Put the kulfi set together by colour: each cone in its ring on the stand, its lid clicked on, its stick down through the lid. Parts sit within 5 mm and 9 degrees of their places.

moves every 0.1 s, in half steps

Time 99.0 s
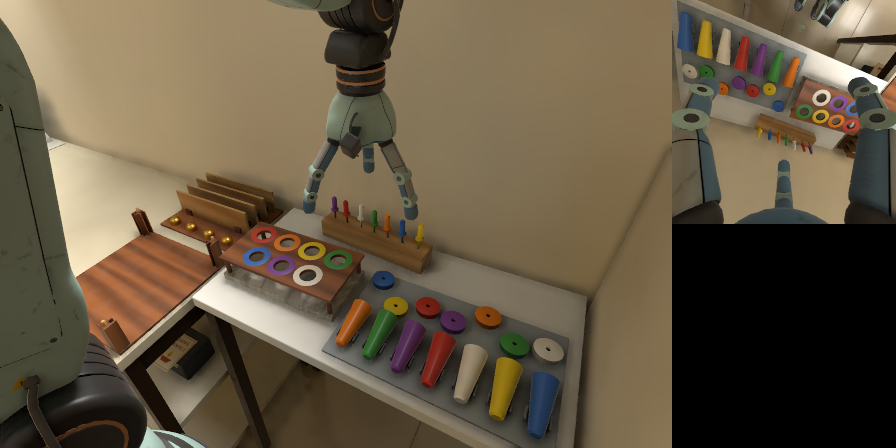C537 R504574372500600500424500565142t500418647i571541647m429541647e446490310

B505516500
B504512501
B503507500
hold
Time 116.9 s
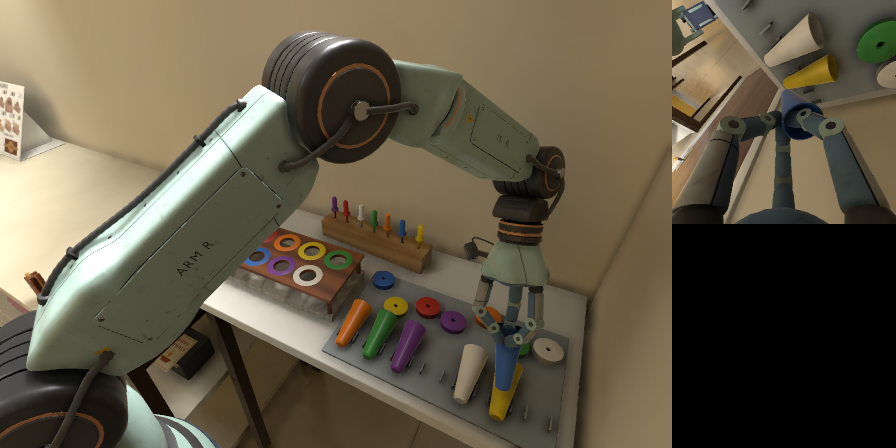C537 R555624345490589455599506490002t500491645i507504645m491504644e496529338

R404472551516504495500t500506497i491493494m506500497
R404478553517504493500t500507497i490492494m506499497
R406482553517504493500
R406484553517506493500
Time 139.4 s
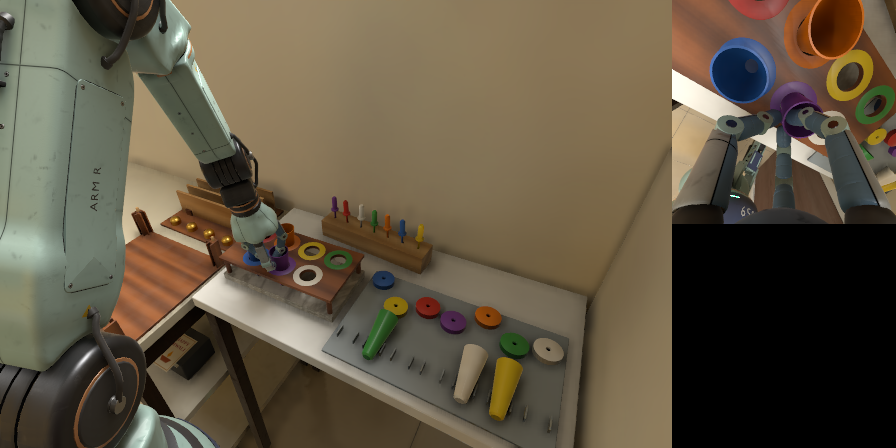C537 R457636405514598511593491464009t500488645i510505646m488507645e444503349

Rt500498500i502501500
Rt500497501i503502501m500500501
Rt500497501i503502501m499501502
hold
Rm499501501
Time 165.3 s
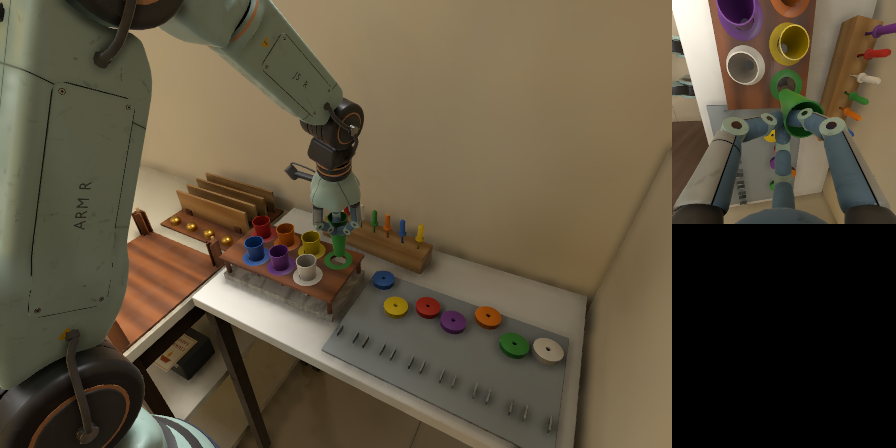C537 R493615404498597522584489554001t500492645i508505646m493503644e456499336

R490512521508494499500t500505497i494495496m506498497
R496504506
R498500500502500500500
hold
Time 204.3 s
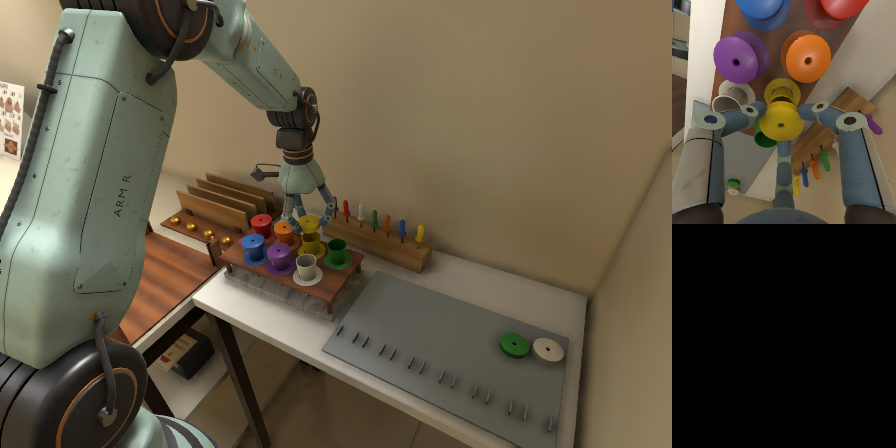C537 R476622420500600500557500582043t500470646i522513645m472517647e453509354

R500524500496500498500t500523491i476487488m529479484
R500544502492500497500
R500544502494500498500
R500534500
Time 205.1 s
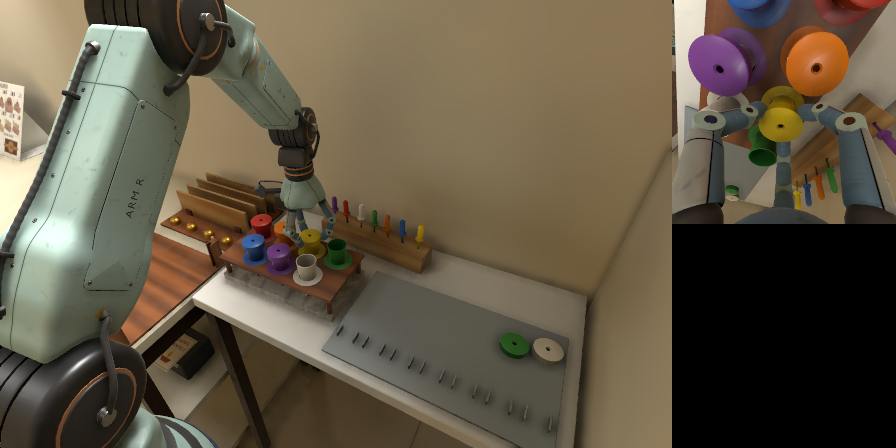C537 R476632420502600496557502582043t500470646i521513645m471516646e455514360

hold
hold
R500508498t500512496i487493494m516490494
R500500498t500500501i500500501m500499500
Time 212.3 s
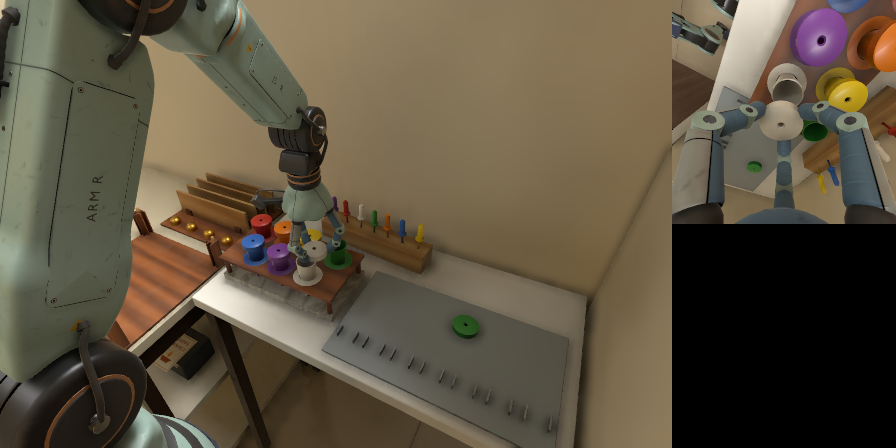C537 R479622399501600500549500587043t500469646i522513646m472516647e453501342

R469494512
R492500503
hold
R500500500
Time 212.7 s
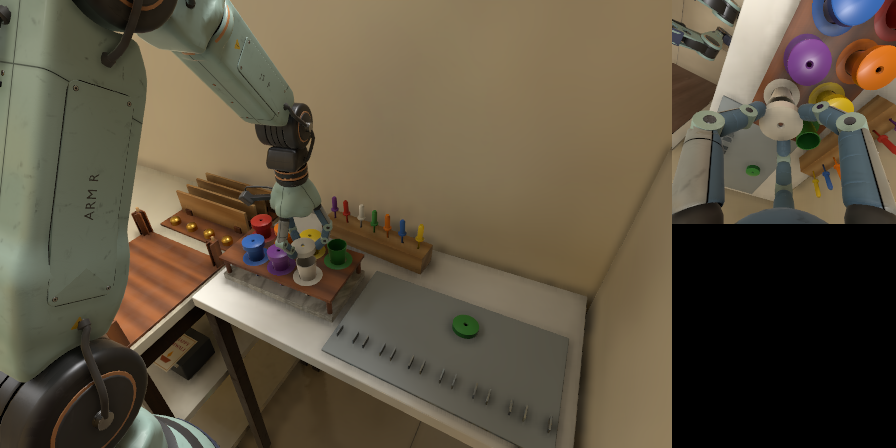C537 R475622400500600500549500587043t500469646i522514645m472516647e451500342

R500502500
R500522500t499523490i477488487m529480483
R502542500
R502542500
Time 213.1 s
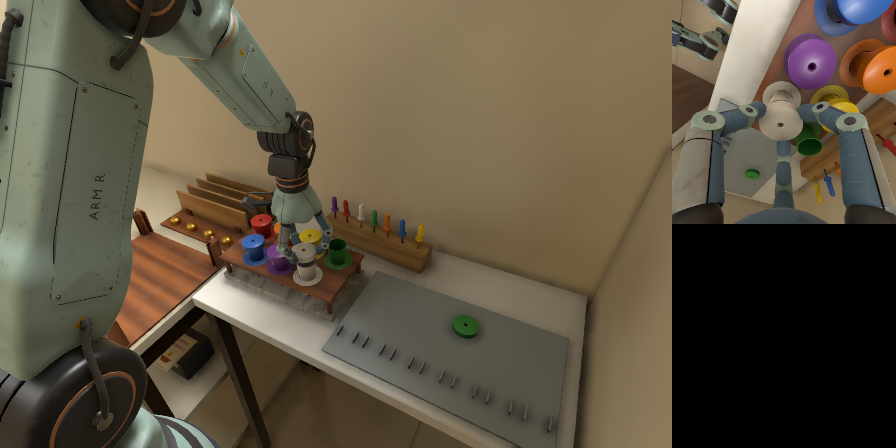C537 R475626400500600500549500587043t500469646i522513645m471516647e453502344

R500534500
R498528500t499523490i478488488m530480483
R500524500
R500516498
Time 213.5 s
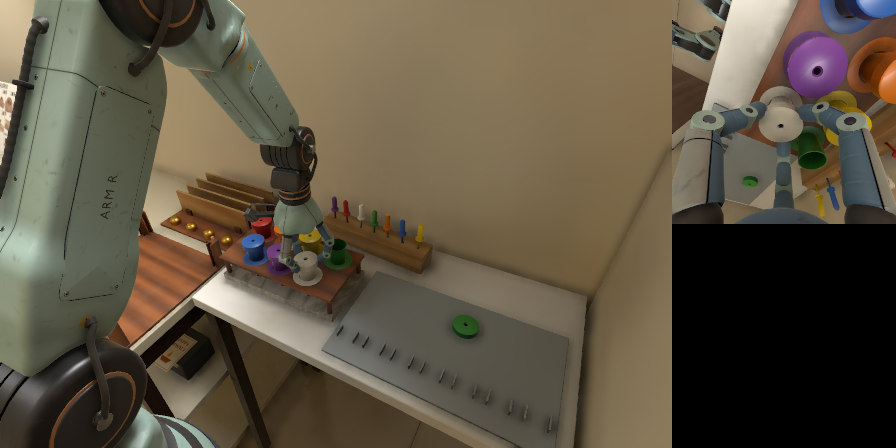C537 R475632400500600500549500587043t500470646i521514645m471516646e454504348

hold
Rt500522491i476485486m531482484
hold
Rt500517494i482489491m524486490
R498506500t500506499i493496498m508495498
R498500500t500499500i501501500m499500500
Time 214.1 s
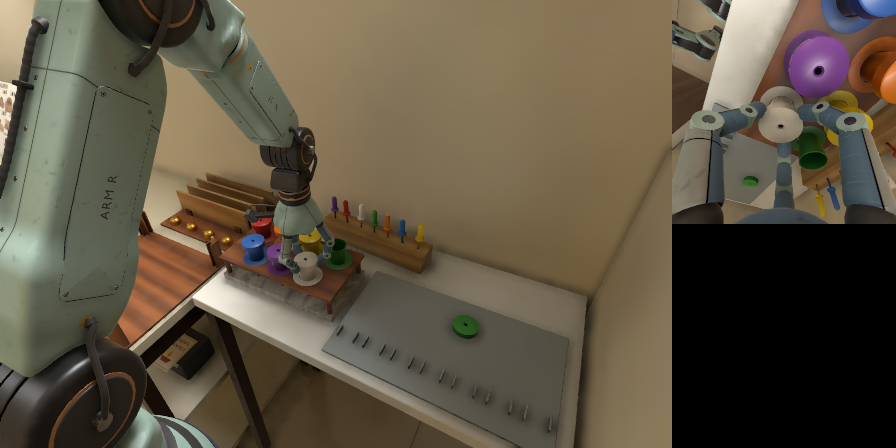C537 R475632400500600500549500587043t500469646i521513645m471517646e454504347

R500498500t500497500i502502500m497501500
R502494500t500495500i504503500m496502500
R504478500t500490500i513507501m493504500
R514464497
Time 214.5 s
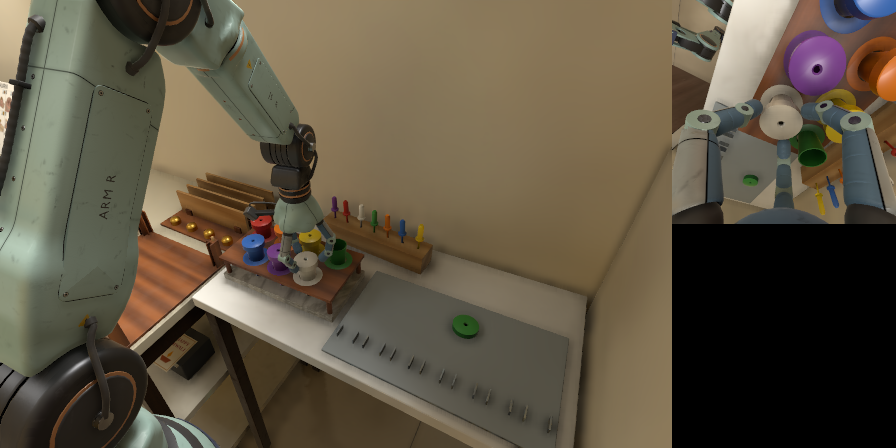C537 R476629400500600500549500587055t500463646i527517645m467519647e453503346

R545470485t500495500i509504501m497502500
R578486474
R594502471
R597514469
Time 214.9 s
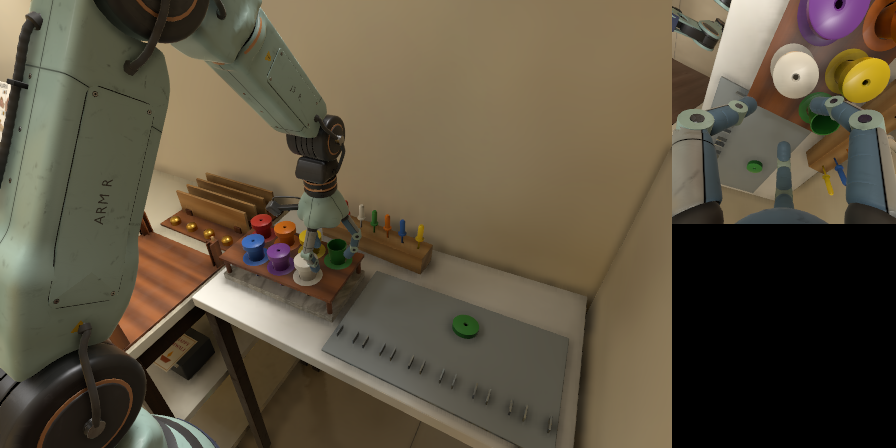C537 R490626396499600500549500587067t500458646i535521646m463521647e458503343

R596520471
R597526469
R597528469
R594528471
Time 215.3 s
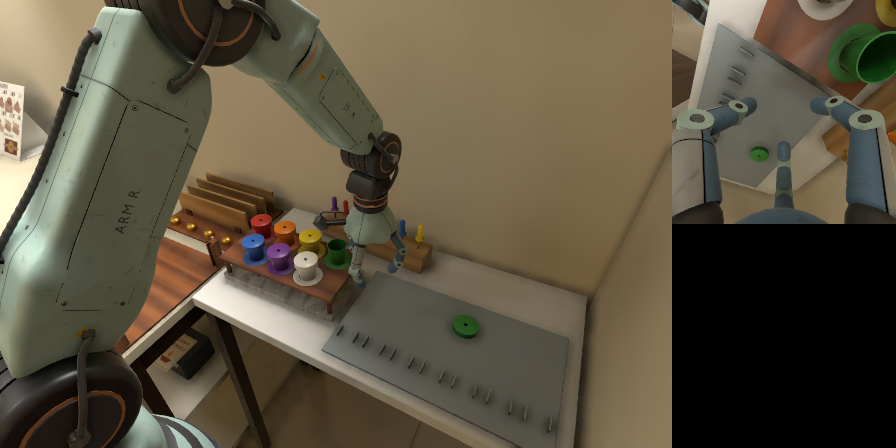C537 R509630390499600500549500587067t500458646i535521646m463521647e469509343

R592528471
R594532471
R592532471
R592532471
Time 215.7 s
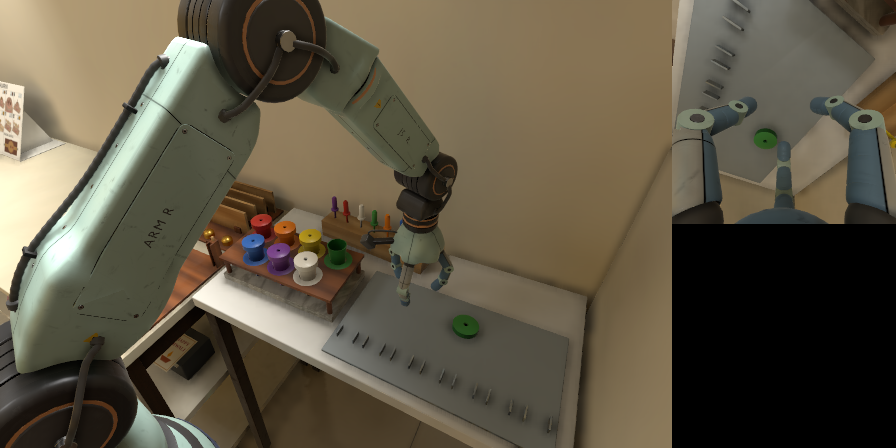C537 R530637383499600500549500587067t500458646i535521646m463521647e482517344

R592534471
R588534470
R574528475
R555522482
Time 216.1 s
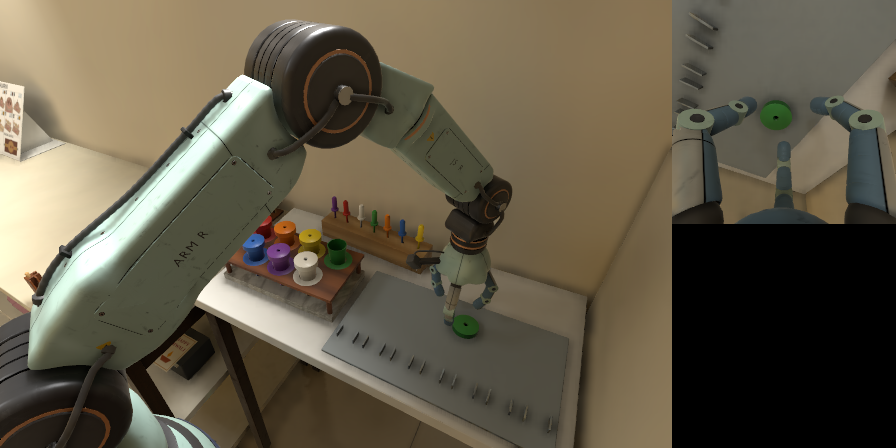C537 R551644376499600500549500587067t500458646i535521646m463521647e493528342

R531512490
hold
hold
hold
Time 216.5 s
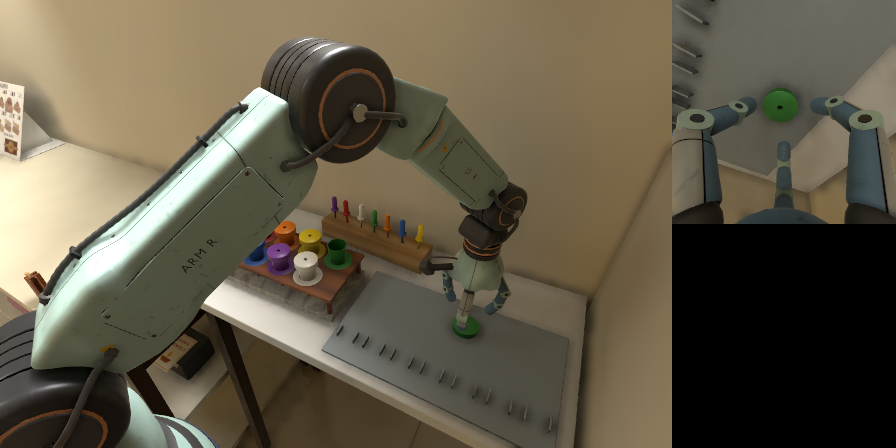C537 R555646375500600500549500587067t500458646i535521646m463521647e496530342

R498522498t500504500i496497500m504498500
R496542496
R496544498t500504500m504498500
R498534500t500504500i496498500m504497500
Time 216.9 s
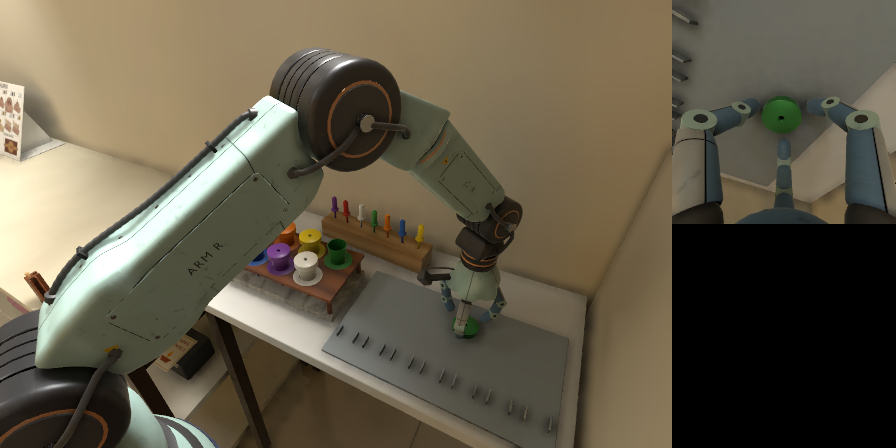C537 R555653375500600500549500587060t500462646i532518646m467519647e497534343

R498520500t500504500i496498500m504497500
Rt500504500i496498500m504497500
Rt500504500i496498500m505498500
Rt500504500i496498500m505498500
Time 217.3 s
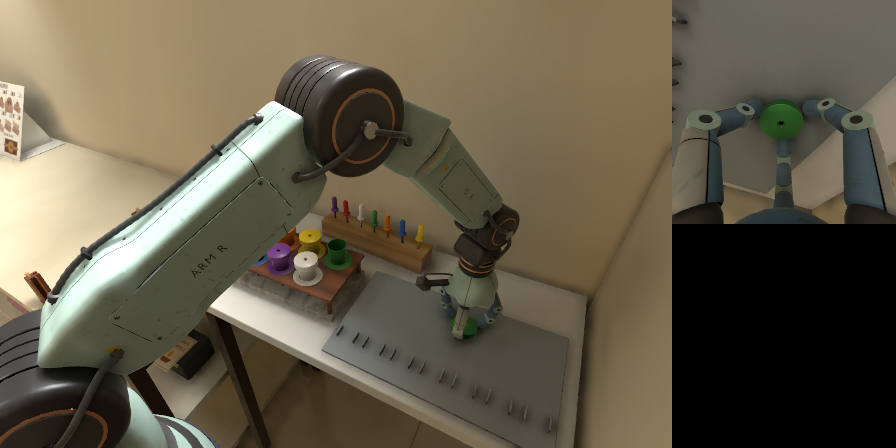C537 R554655375500600500549500587051t500466646i528516646m470517647e498535343

Rt500499500i496498500m501500500
Rt500500501i499500500m501499500
R498496500t500508498i490494496m511493496
R490476505t500517494i480489490m522488490
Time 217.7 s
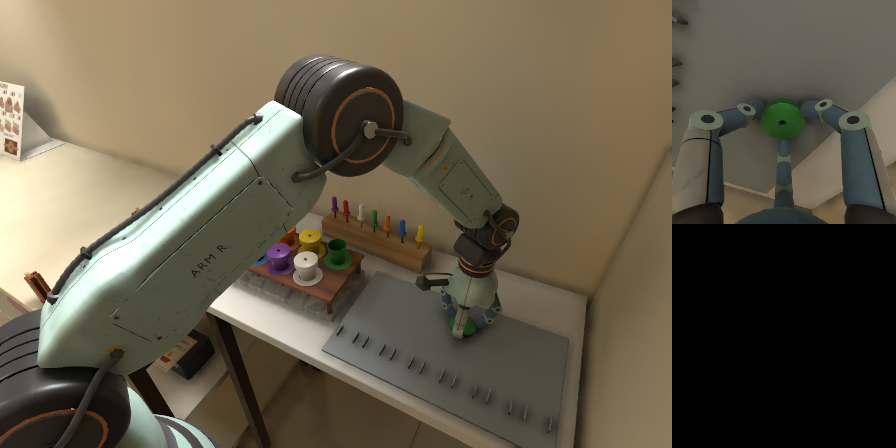C537 R554655375500600500549500587048t500467647i526515647m472516647e498535343

R477452514t500522491i473485486m528484486
R452444529500502500500
R431450541500504500500t500520492m526485487
R420456548i475486487
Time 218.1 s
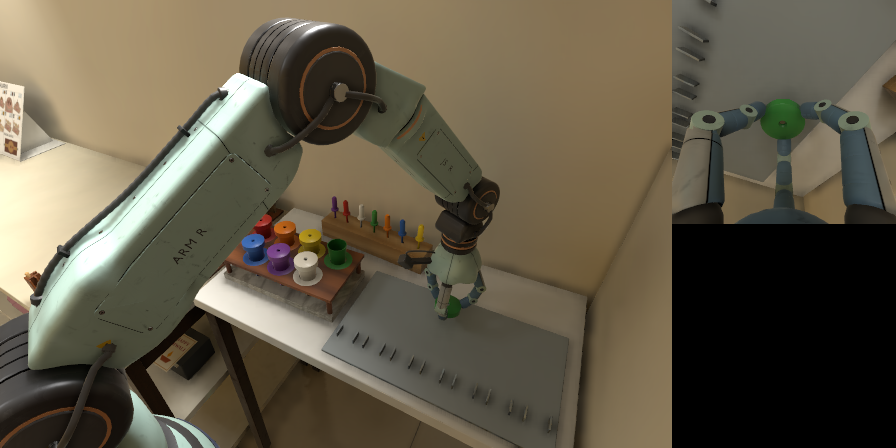C537 R544644380501600500550500586043t500469646i525514646m474515646e490525344

R420460548500504500500
R420462548500504502500
R416462550500504502500
R416464550
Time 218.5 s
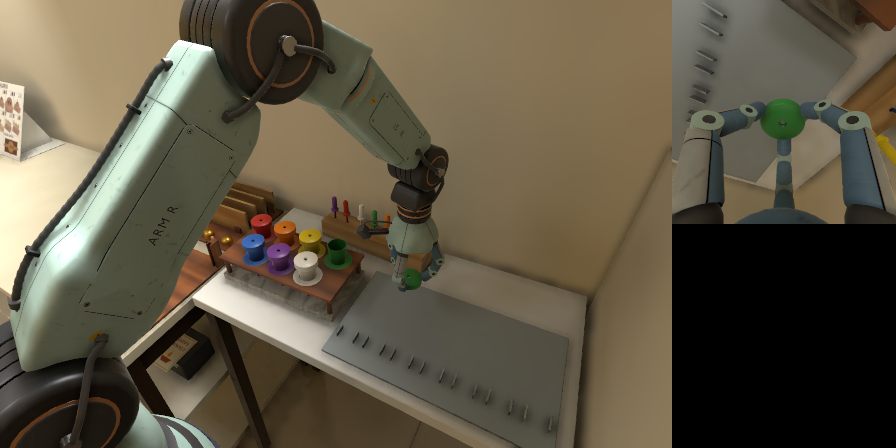C537 R526636391501600500553500585043t500469646i525514646m474515646e478516347

R416464548500504502500
R418466548500504502500
R418466550500504500500
R416468550
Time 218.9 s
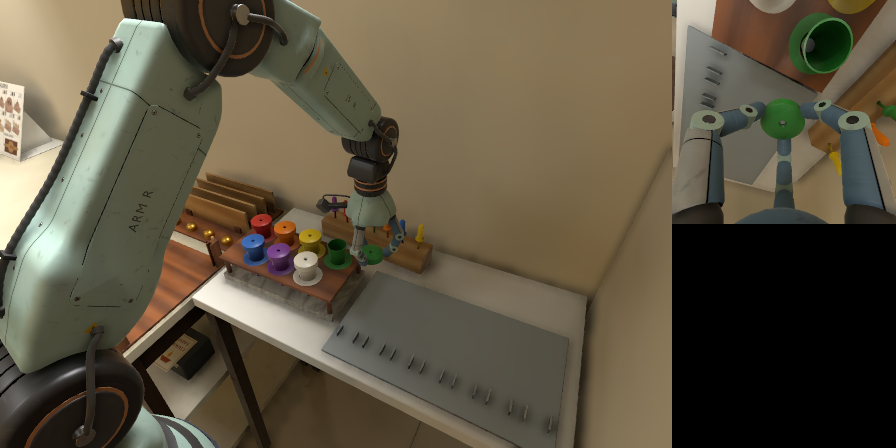C537 R510629401500600500555500584043t500469646i525514646m474515646e467511349

R418468548500504502500
R433474541
R450480530
R473490516
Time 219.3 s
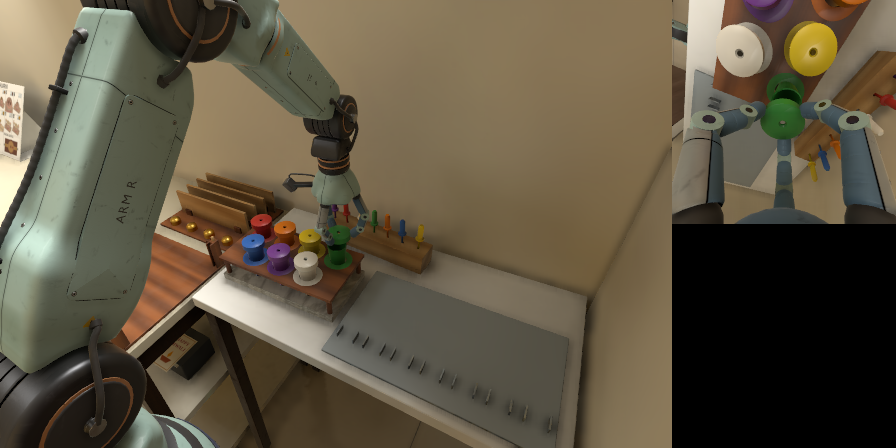C537 R494623410500600499557500582043t500469646i525514646m474515646e460508350

hold
hold
hold
R500500500i474487487m525484487
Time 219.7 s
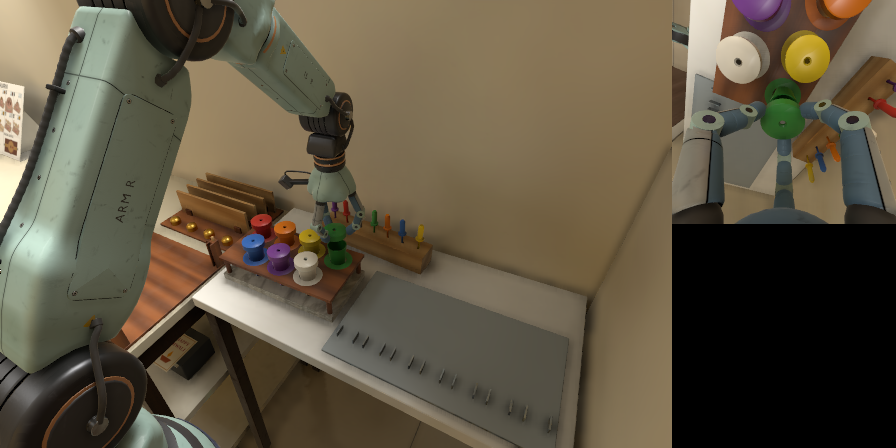C537 R492622412500600500557500582043t500469646i525514646m474515646e459508350

hold
R500512500t500521492m526484486
R502534500
R504544502
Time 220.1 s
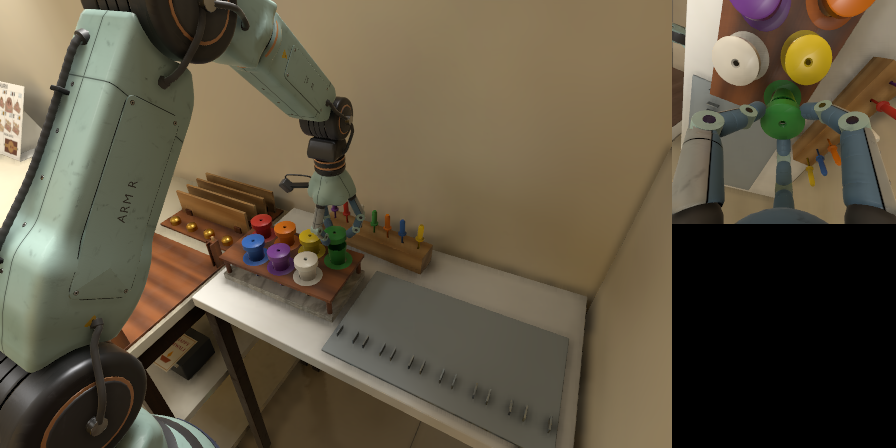C537 R492625412500600500557500582043t500469646i524514646m474515646e460509351

R502540502i474486486
R500530500
R498526498
R498526500
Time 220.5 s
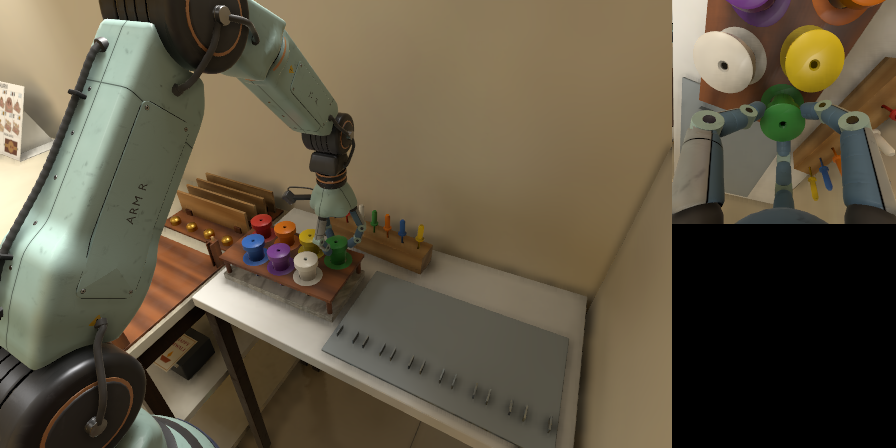C537 R492632411500600499557500582043t500469646i524514645m474514645e462512354

R500514502
hold
R500512500500500500500
hold
R500508500t500511496i487493495m515492495
R500502500t500500501i499500500m501500500
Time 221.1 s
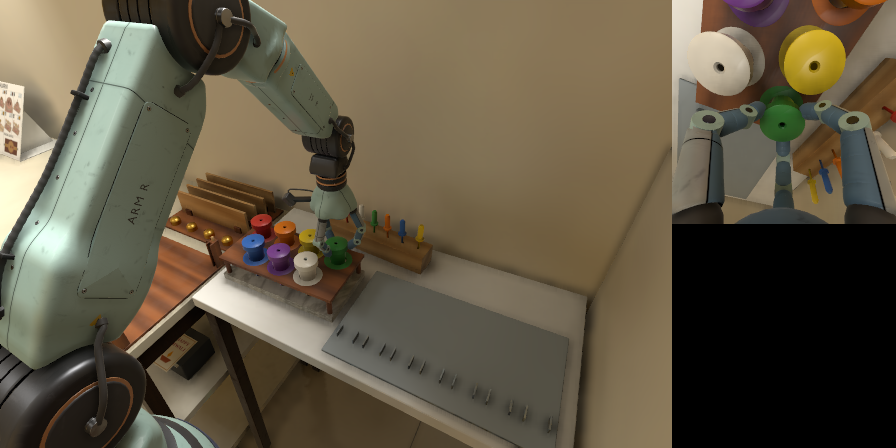C537 R492632412500600500557500582043t500469646i524514645m473514645e462512354

R500498500t500498500i502501500m498501500
R500498500t500497500i502501500m498501500
R500488502
R500472504
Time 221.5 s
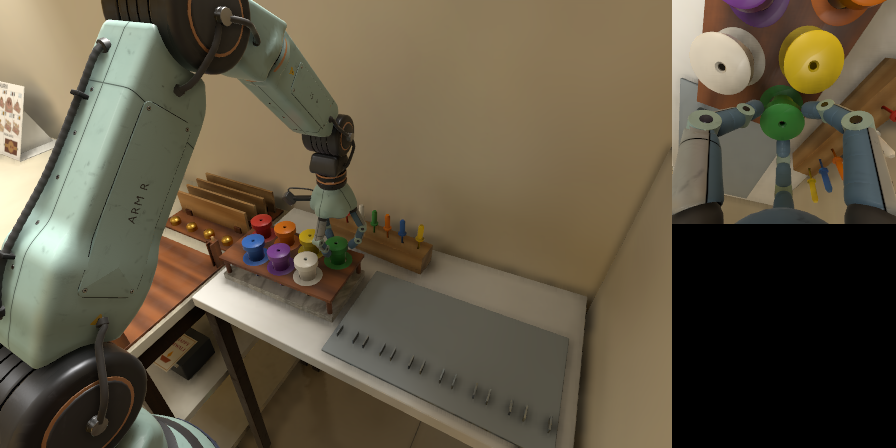C537 R492631412500600500557500582049t500466646i526515645m471516646e461512354

R498464526500498500500
R498468560500494500500i502501500m499501500
R496478586500490500500i503502501
R495488596500490500500t500499500i503502501m499502500
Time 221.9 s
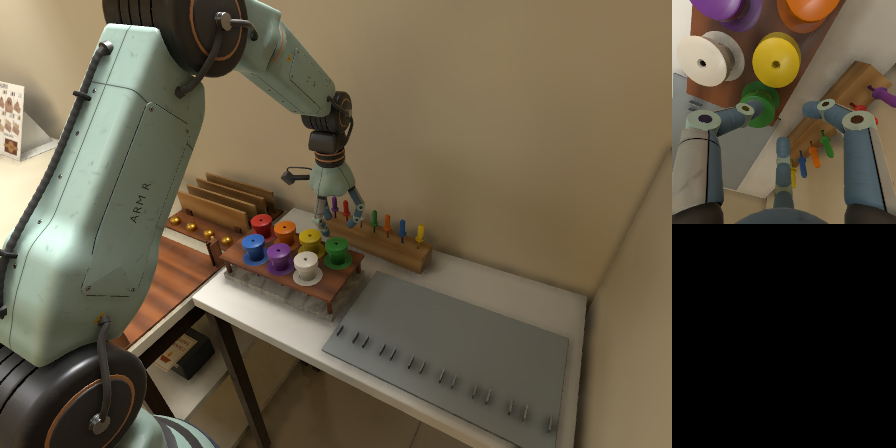C537 R491624423500600500553500585051t500466646i528516645m470516646e461515358

R495494596500490500500i503501501
R497498594500490500500m499501501
R497500596502488500500
R495502596502488500500i501501500
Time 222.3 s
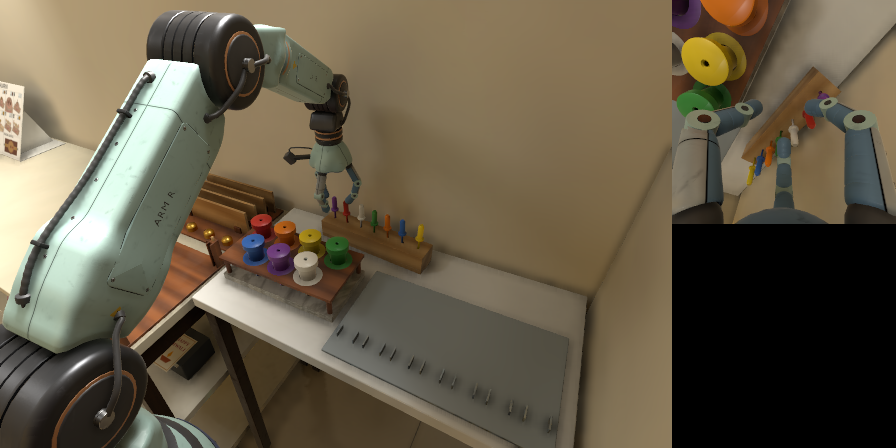C537 R491623445500600499546501589054t500465646i530517646m469518647e461529370

R496502588502490498500
R497502572
R499500546502498500500
R501500518
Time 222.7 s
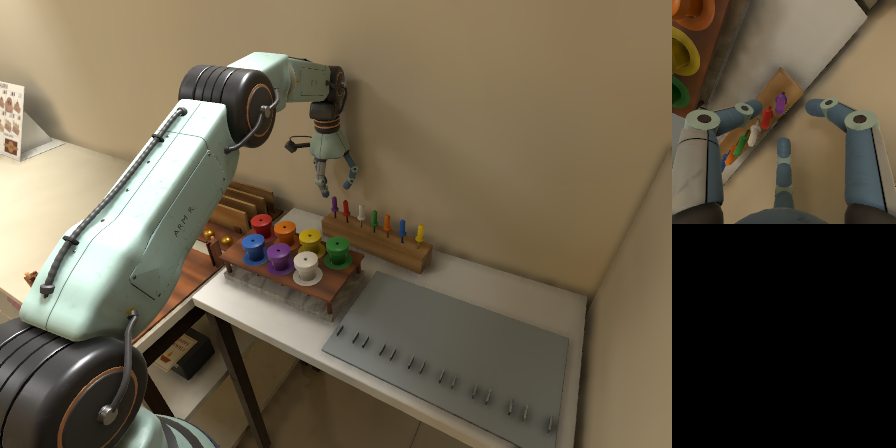C537 R490623460500600499542501591055t500465646i531518646m469518647e461545380

hold
hold
R500500500
R500504498500498500500t500504500i496498500m505497499
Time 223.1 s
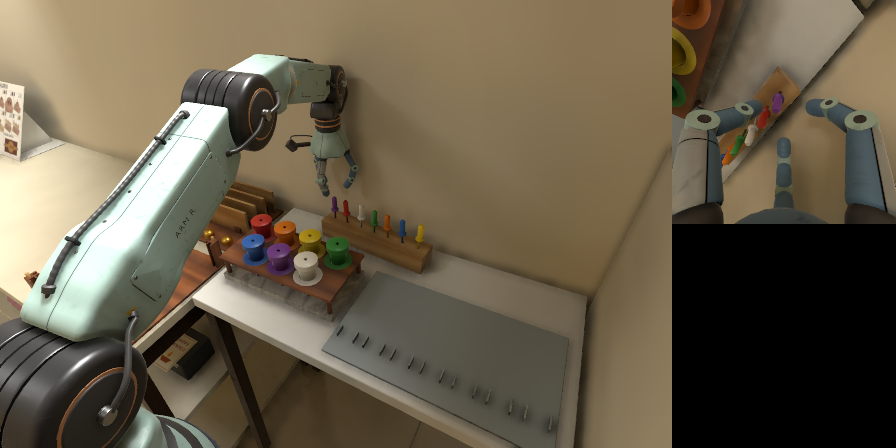C537 R490623460500600500542500591055t500465646i531518646m469518647e461545380

R498510494500496500500
R498514494500494500500m505497500
R498514494500494500500t500504500i496498500m504498500
R498518494500494500500i496498500m504498500
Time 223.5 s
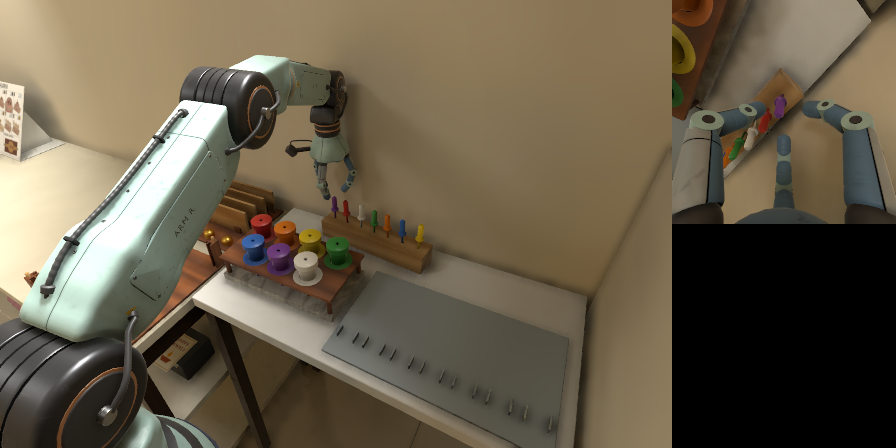C537 R489625459500600500538500592046t500469646i527516646m474515646e461544380

R500516496500492500500t500504500i496498500m504498500
R500516498500494500500t500504500i496498500m504498500
R500514500500496500500i496498500m504498500
R500514500t500504500i496498500m504498500
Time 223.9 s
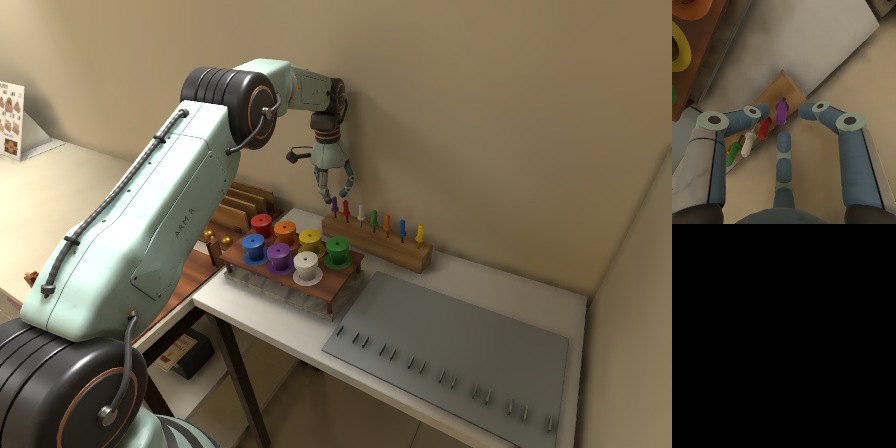C537 R489629458500600500534500594035t500474646i522513646m479512646e461545380

R500514500i496497500m504498500
R500512498t500504500i496497500m504498500
R500512498t500504500i496497500m504497500
R500508500i496498500m504497500
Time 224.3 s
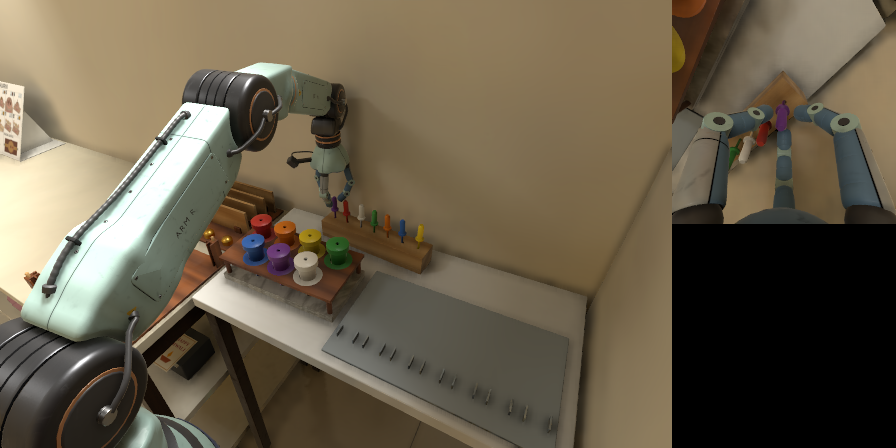C537 R490632458500600500534500594025t500478646i518510646m483510646e461546380

Rt500504500i496498500m504497500
Rt500504501i496498500m504498500
Ri496498500m504498500
Rt500504500i496497500m504498500
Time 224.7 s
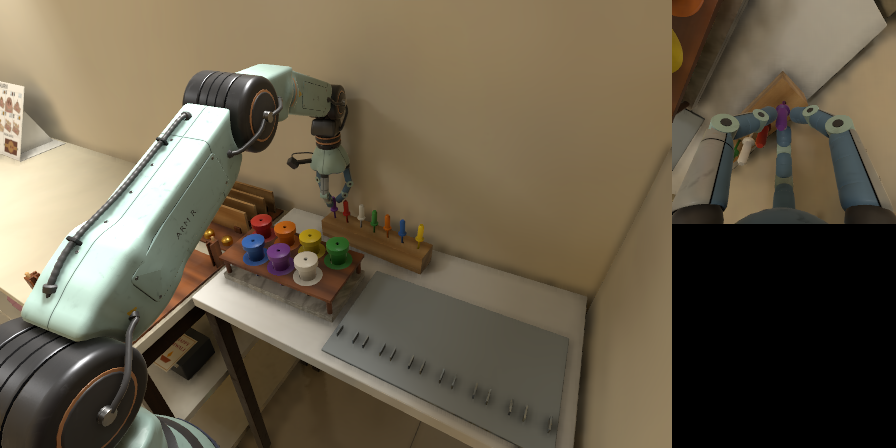C537 R490632458500600500534500594016t500483647i513508647m488507647e461546380

Rt500505500i496497500m505497500
Rt500505500i496497500m500500499
Rt500500499i496498500
Rt500503498i496498498m505496497
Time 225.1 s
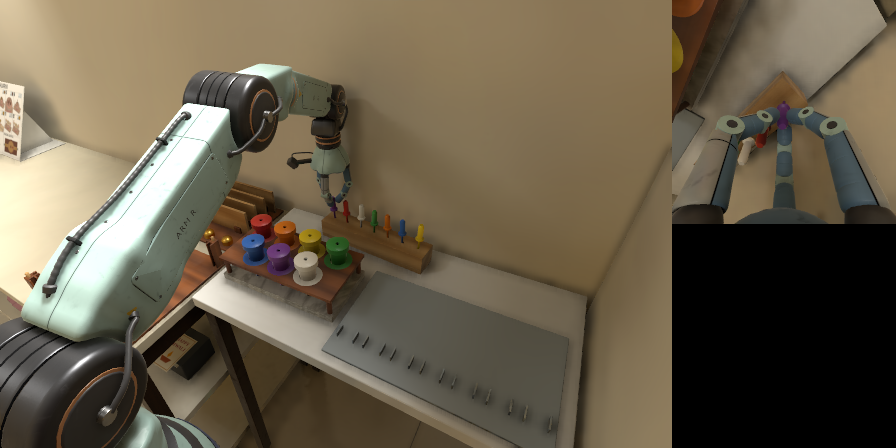C537 R490632458500600500534500594011t500486647i511506647m489507647e461546380

R500502500t500507496i492495495m511493495
Rt500509496i492495494m513492494
hold
Rm510493495
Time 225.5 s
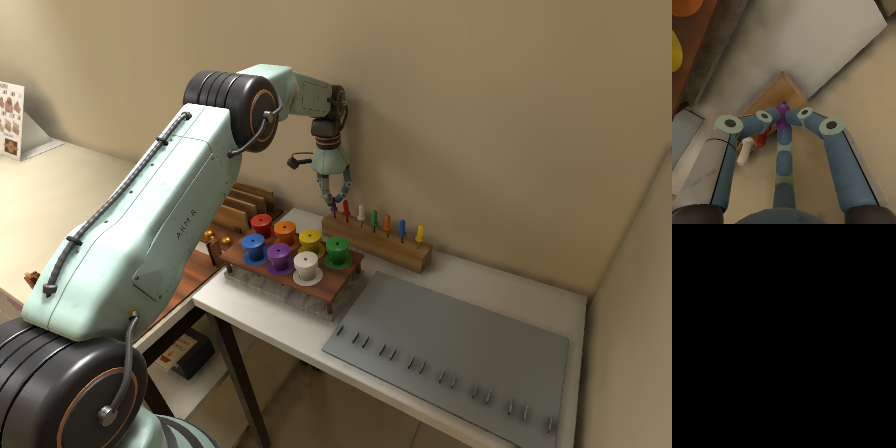C537 R490633458500600500534500594008t500486646i509505646m491506646e461546380

hold
Ri491496495
R500478500
R498448500
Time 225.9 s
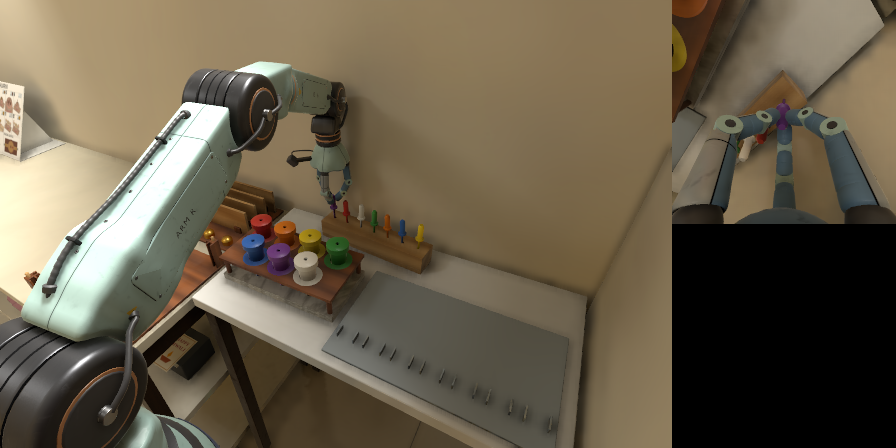C537 R490629458500600500534500594008t500486646i509505646m490507647e461545380

R491426487
R482424469
R468432446
R455444427500500500500i491495495m510492494
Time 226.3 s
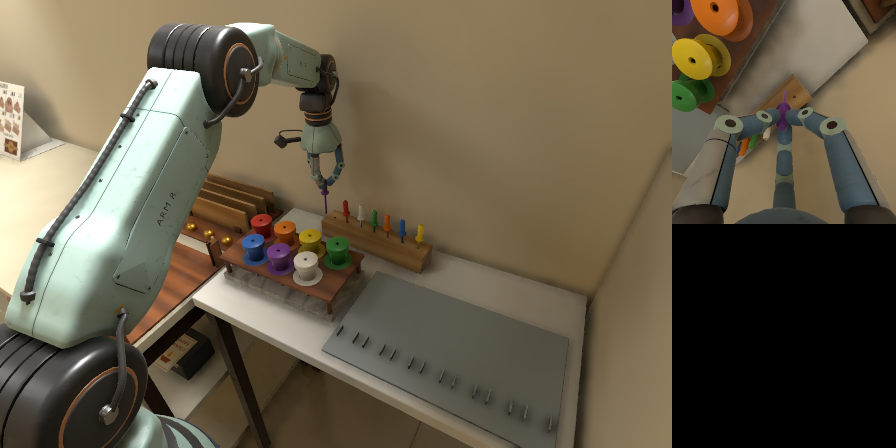C537 R484614450500600500534500594008t500486646i509505646m490507647e458530373

R450452416t500509496i490494494m512491493
R446460412t500510495i489494493m513490492
R446466412t500511495i488493493m514490491
R446468412m513490491
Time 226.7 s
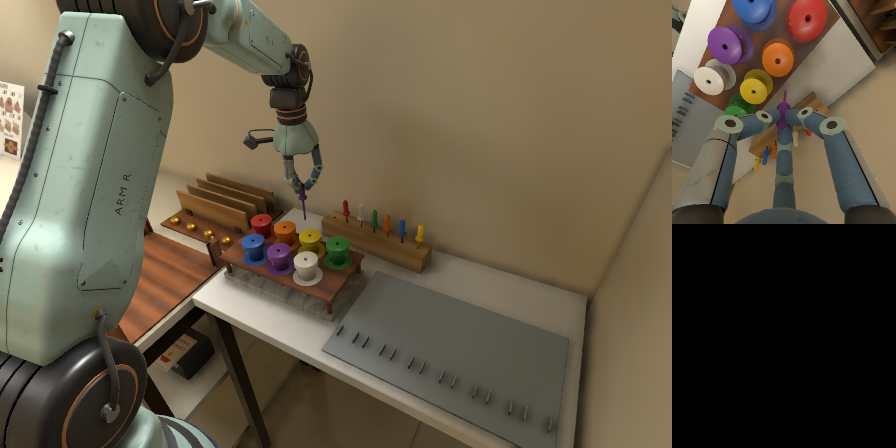C537 R474607433501600501534499594008t500486646i509505646m491506647e451510356

R444472410i488494493
R444480410
R454494422
R466510443
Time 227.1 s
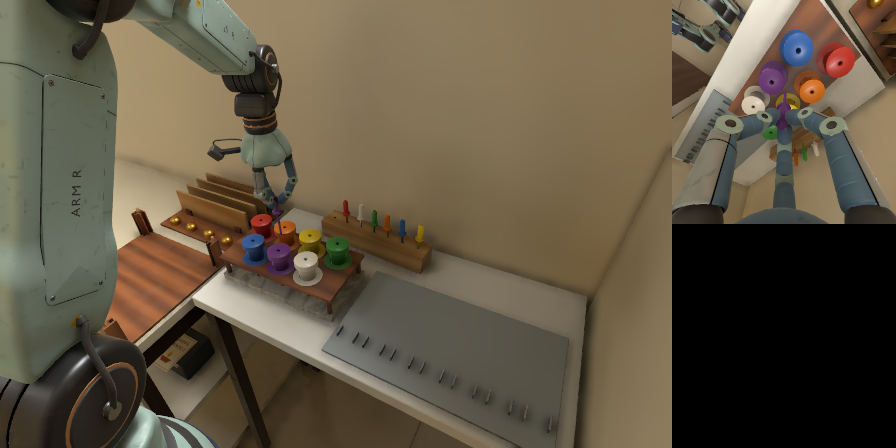C537 R462603412501600501534499594008t500486646i509505646m491506647e445498340

R480512466i489494493m512490492
R491506487t500508497i492496496m509492495
hold
Rt500508496m509492494
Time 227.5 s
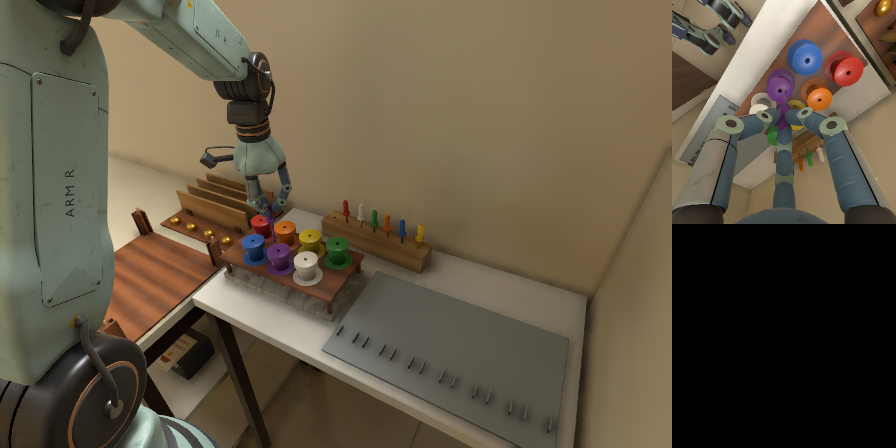C537 R460604409500600500534500594008t500486647i509505646m490506647e444496337

hold
R502504498498500498500
R504508496494500498500
R502510496490500495500
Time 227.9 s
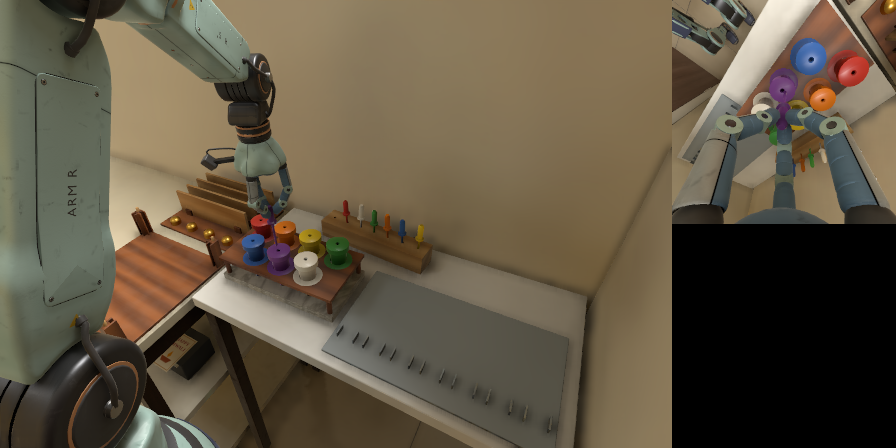C537 R460605408502600497534502594008t500486646i509505646m490506647e444497338

R500514498490500495500
R500524500
R500534500
R500552500
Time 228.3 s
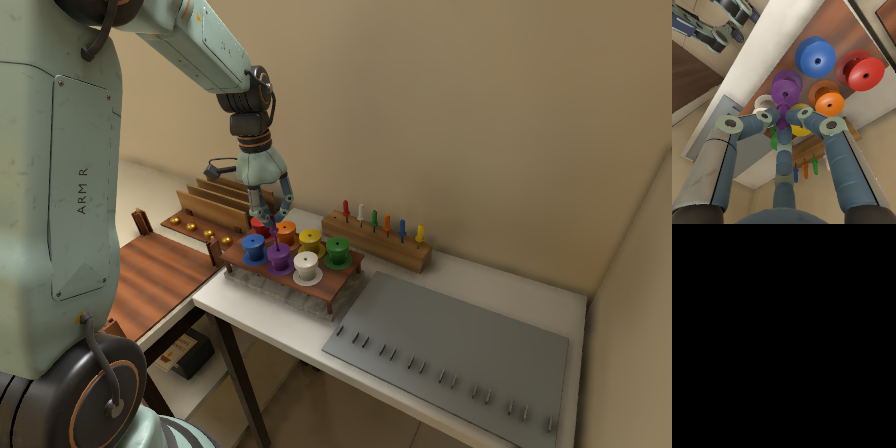C537 R460612408503600494534505594008t500486646i509505646m490506647e445499342

R500566500
R500560500
R500542500
R500522500
